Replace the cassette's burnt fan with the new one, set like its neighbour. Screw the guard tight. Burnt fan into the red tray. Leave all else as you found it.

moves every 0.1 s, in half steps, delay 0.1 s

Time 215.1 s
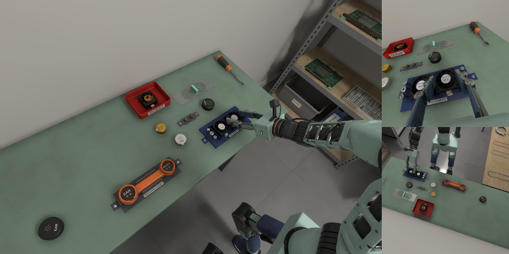C558 R571671369451564560577500564059e591557275

hold
hold
hold
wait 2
R500500500500500500510
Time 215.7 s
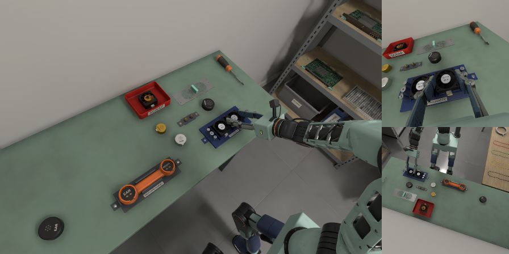C558 R571671369451564560577500564059e591557275

R500500500500500500505
hold
hold
hold
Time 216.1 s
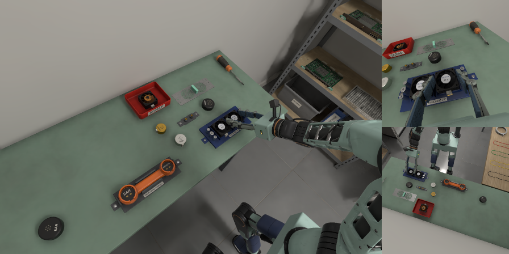C558 R571671369451564560577500564064e591557275

hold
R500490500
R497476501
R490458508
R477446522498500499472
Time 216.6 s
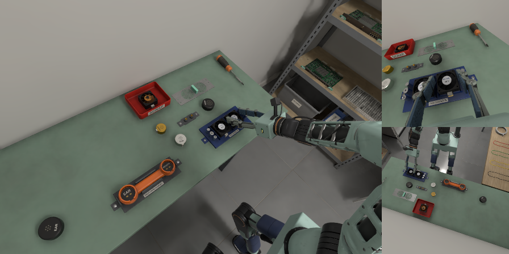C558 R571667369451564559577500564064e593555273

R450452547
R423470570499502497500
R406488584
R403496585498500499500
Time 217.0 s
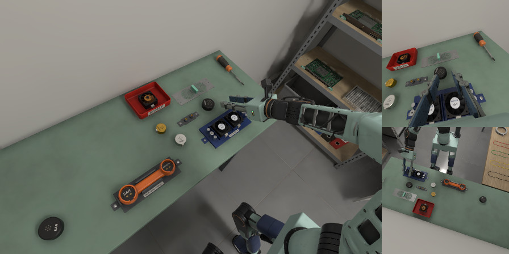C558 R558659381452565559577500563037e593555272

R406504584e419550551
R411512578500500500500
R428526561
R451540544500502500500
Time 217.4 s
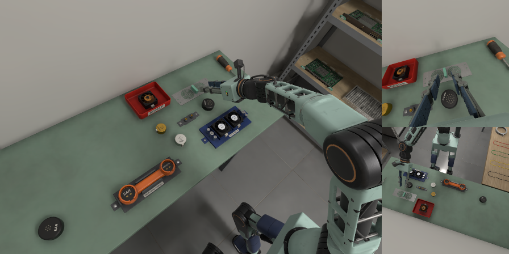C558 R539660398452567557577500564036e577565283

R477540522
R492528507
R504512502502500501500
hold
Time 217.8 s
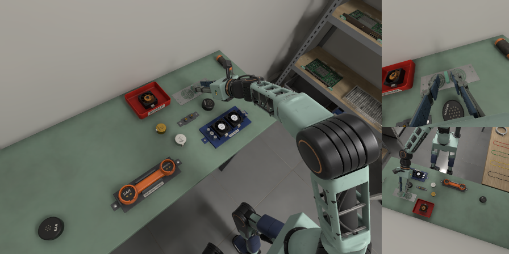C558 R534667403453567558578500563036e570572289

hold
hold
R500500500
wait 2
R497506503
R493512506
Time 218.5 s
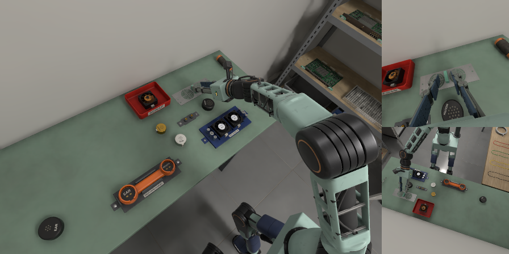C558 R534668403453566558578500563036e570572289

R490520513500498500500
R489524515
R489526515
R488522512
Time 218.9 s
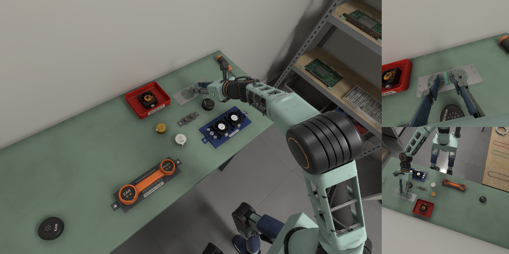C558 R532672406452567557577500564036e568576292

R492516507
R496508505
hold
hold
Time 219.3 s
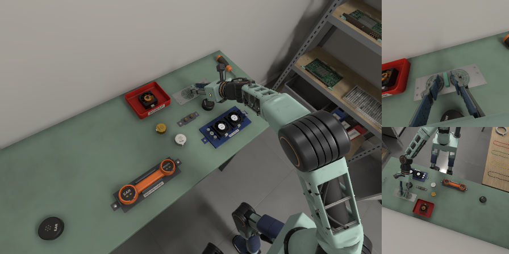C558 R531675407452566558577500564036e566579294

R500500500500500500464
hold
hold
hold
hold
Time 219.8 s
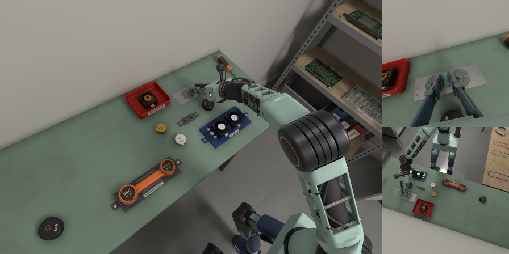C558 R531675407452566558577500564018e566579294

hold
hold
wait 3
R500492500
R501478498
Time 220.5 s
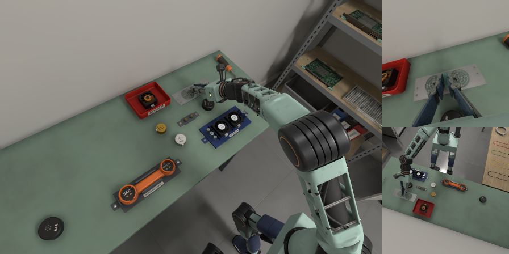C558 R531675407452567558577500564012e566579294

R503456497
R509442491
R522440471
R540448446
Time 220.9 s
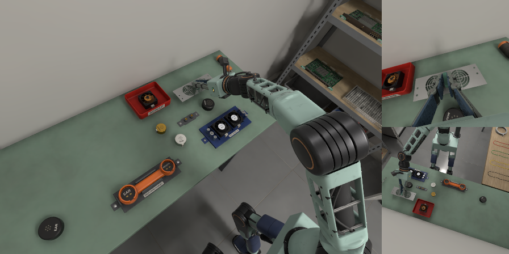C558 R532666406452567558577500564012e569574291

R556466427
R565486417e552448445
R569498413
R567502412
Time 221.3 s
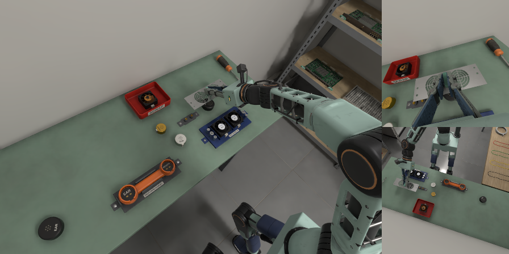C558 R544659389452566558577500564012e580562279

R567504412498500499500
R564504415
R560508422
R547512436
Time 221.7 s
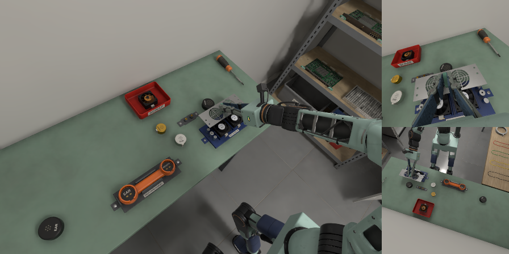C558 R558660371452566558577500563012e596553268

R528518462
R512518484
R503512497
R503504499
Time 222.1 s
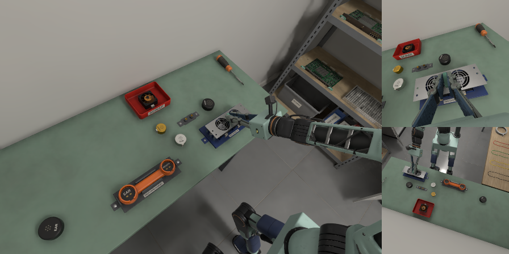C558 R563663363452566558577500564012e603551264

hold
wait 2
R500500500
R500502500
R500504500
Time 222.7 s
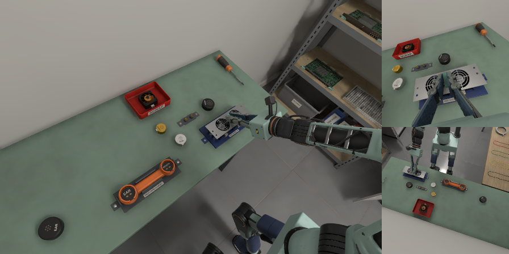C558 R564663363453567558577500564012e603551264

R501506498
R501506498
R502506501500502500500
R502508501
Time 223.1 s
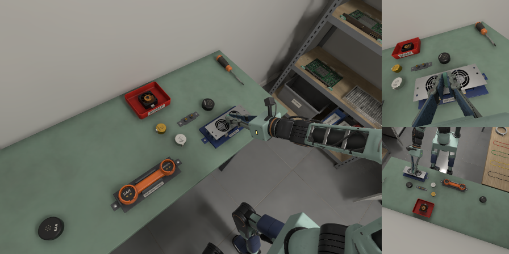C558 R564664363452566558577500564012e602552265

R500510500
R500510500
R500508500
R500506500
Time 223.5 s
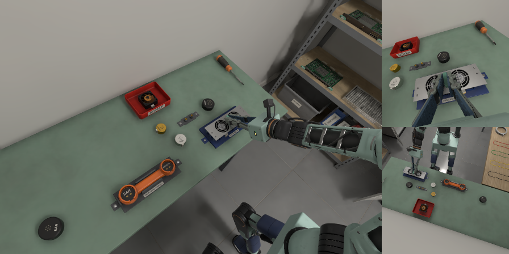C558 R564667363453566558578500563012e599553266

hold
R500500500
hold
hold
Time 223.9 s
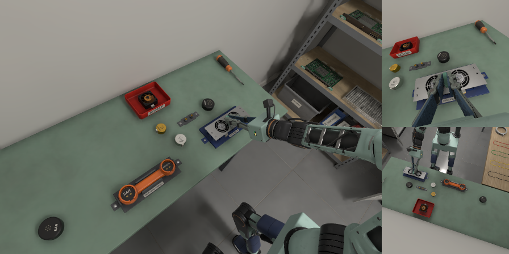C558 R564667363453566558578500563012e599553266

hold
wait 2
R500500500500500500524
hold
hold
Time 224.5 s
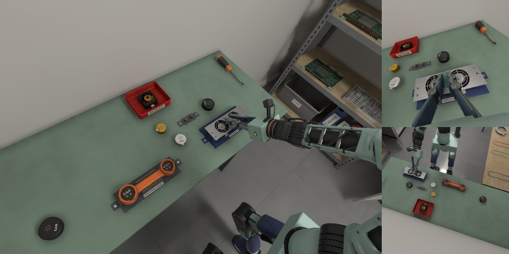C558 R564667363453566558578500563015e599553266

hold
hold
hold
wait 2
R500492500
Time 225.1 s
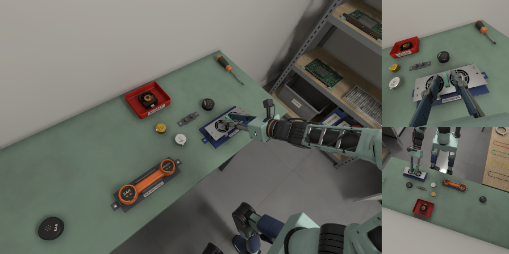C558 R564667363453566558578500563036e599553266

R498484499498500499500
R486478498494498495500
R473478501489498490500
R467476505487500490478
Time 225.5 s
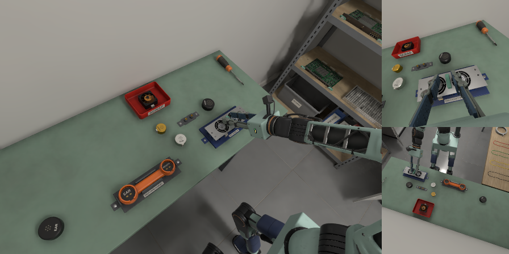C558 R562663363454570555577500564036e603552264

R464480506485500489500
R458488505484500488500e454508499
R455496506481502484500
R452498504480500482500
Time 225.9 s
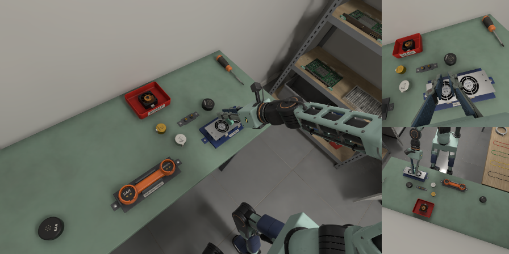C558 R553660365461579546577501564014e600552263

R456498504480500482500
R438500506472500478500
R413500508465502471500
R403510510460502466500
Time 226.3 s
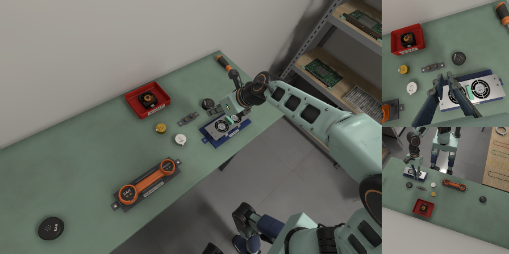C558 R541659366475592530577500564014e579559264

R409518506461500469500
R424526507466500473500
R444540503475500482500
R466548502486500491500
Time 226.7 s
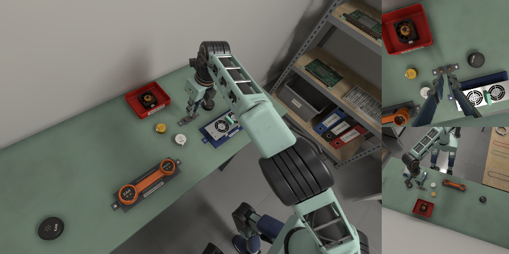C558 R523663368498600504578499563014e554581280

R484538501494500499500
R496522500
R500508500
hold
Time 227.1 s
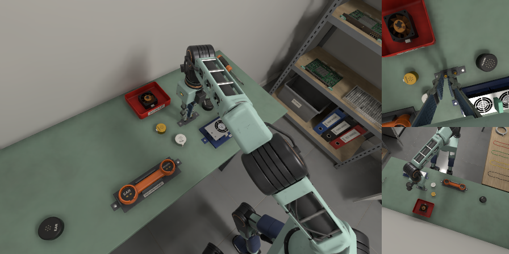C558 R520671368500600500578500563014e550589286

hold
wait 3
R500502500
R500506500
R498508499
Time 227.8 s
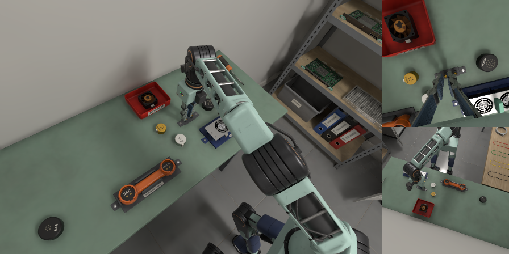C558 R520671368500600500578500563014e550588286

R498506499
R498506499
R500508500
R500510500
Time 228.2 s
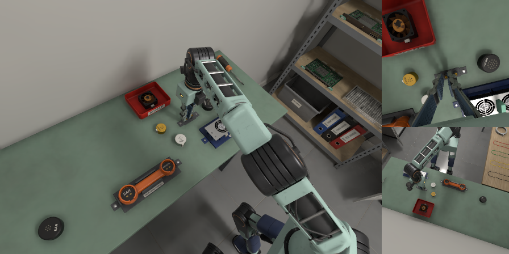C558 R520672368500600500578500563014e550589286

R500510500
R500510500
R500500500
hold
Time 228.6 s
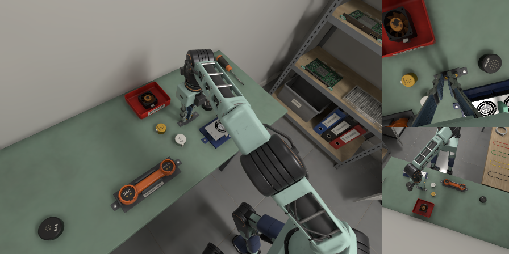C558 R520674368500600500578500563013e550589286

hold
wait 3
R500500500500500500487
hold
hold
